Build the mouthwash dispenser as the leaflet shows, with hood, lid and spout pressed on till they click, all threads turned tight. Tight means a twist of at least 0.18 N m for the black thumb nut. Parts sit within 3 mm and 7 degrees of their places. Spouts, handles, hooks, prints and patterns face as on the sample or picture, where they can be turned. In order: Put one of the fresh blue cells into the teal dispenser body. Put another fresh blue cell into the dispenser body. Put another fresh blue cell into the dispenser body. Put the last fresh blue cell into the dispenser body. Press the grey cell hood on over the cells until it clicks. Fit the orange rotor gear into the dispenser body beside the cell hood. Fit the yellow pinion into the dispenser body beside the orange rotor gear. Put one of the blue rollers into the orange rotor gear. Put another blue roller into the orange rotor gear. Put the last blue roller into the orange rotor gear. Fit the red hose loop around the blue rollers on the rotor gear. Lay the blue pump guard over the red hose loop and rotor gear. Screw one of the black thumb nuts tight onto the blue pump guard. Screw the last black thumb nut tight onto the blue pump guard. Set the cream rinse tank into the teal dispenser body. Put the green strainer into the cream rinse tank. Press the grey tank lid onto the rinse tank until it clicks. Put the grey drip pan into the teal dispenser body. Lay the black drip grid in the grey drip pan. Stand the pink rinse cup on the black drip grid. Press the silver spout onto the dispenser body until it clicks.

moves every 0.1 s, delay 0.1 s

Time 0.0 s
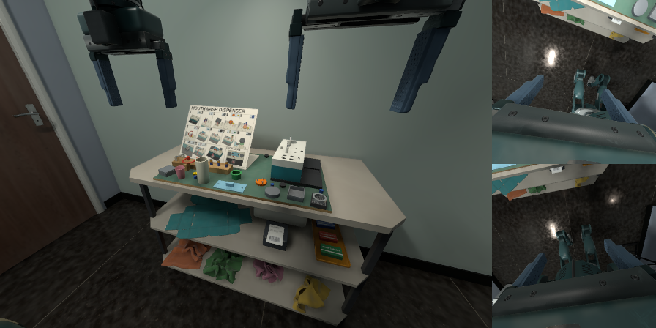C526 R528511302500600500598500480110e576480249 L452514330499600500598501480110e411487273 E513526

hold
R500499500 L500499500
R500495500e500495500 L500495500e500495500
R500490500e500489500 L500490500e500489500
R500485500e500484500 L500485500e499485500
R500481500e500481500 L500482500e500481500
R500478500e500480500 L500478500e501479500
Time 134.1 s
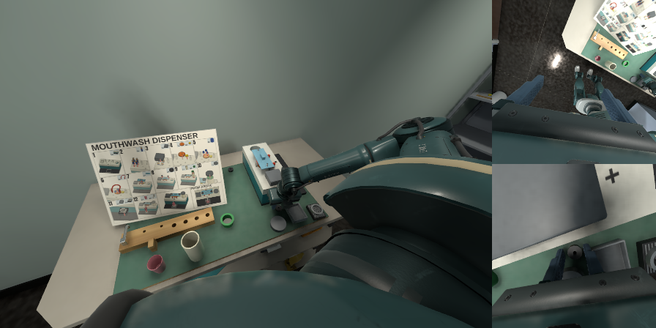C542 R532652347496598521598500518035e594554324 L391507260500600499581501559110e406481192 E465542

R500502499
R500500500
hold
R500500500500500500465
hold
R500500500
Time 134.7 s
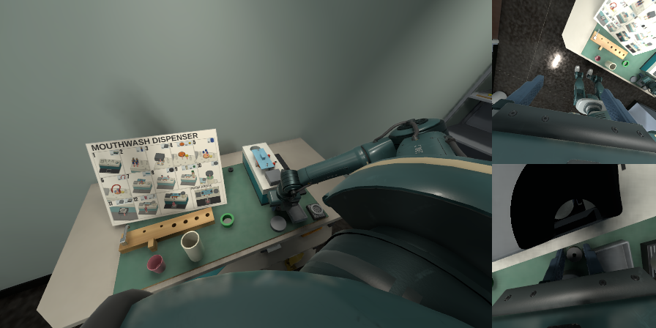C542 R532653347496598521598500518028e593554325 L391507260500600499581501559110e406481192 E465542

hold
R500498500
R500487500
R500474501
R499463501
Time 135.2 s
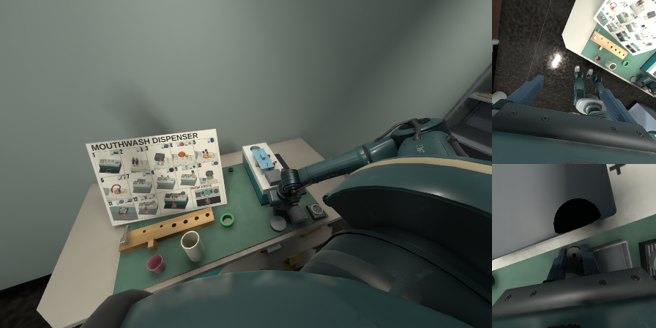C542 R532651347496598521598500518027e594553324 L391507260500600499581501559110e406480192 E465542

R498456502
R498452504500499500500
R497452507500498500500
R495453511500496500500
R493457518500495500500
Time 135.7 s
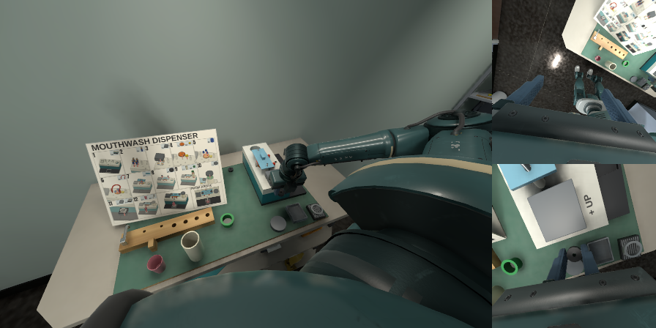C542 R531624350495598521598500521027e602546317 L391507260500600499581501559110e406481192 E465542

R488467529500492500500
R484478539500489500500
R482487544500487500500
R483493543500488500500
R486501534501490500500e481499517
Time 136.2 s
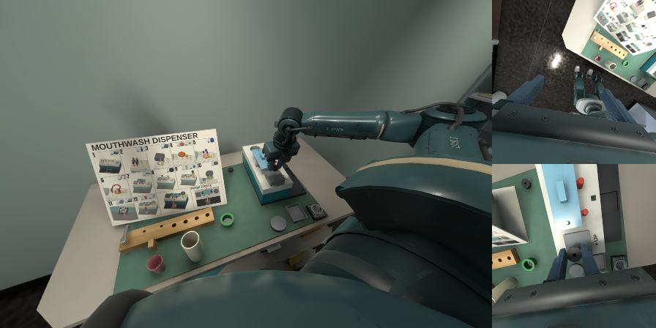C542 R523610368491598519592501539027e593547326 L391507260500600499581501559110e406481192 E465542

R491507522501490499500e486500511
R496506512503477496500e492501506
R499503503503465494500
R500500500503475495500
hold
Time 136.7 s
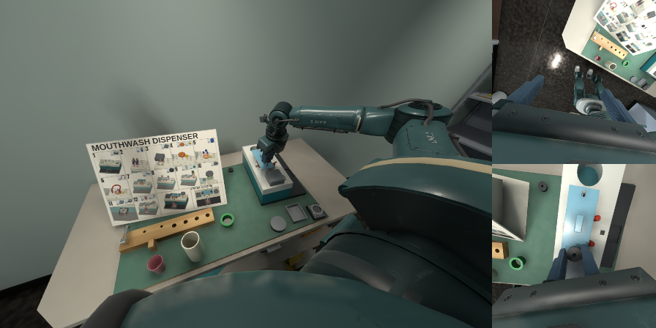C542 R519612377490598518569494572027e589547329 L391507260500600499581501559110e406481192 E465542

hold
hold
hold
R500502499497496504500
R499505499495493506500
R500506500496495504500
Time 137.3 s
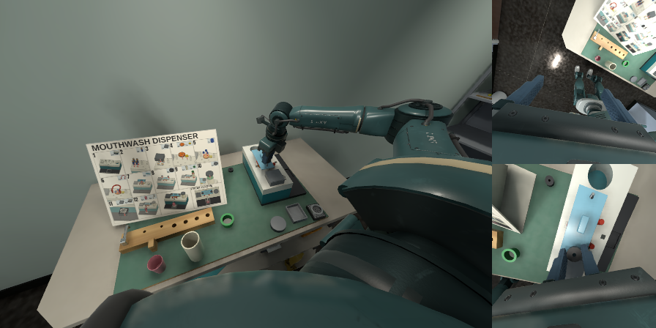C542 R519613376486598516564497577027e590547328 L391507260500600499581501559110e406481192 E465542

R500507500
R499508499
R499510499
hold
R500511499499500500500
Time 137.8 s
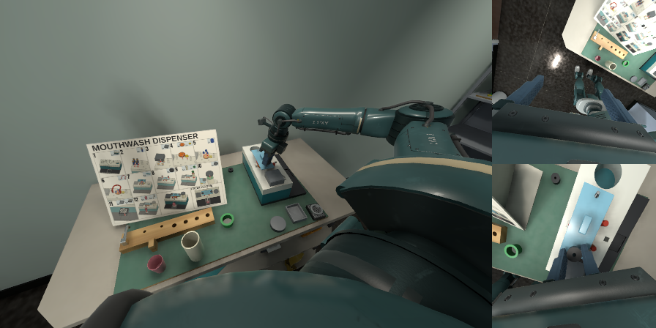C542 R519615377483598514562499579027e590548329 L391507260500600499581501559110e406481193 E465542

hold
hold
R499506499
R500494501
R500486500
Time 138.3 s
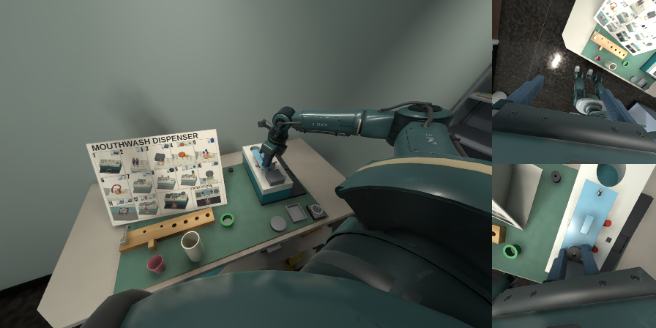C542 R519617375484598512562500579027e590548328 L391507260500600499581501559110e406481192 E465542

R500482500
hold
R499490501
hold
hold
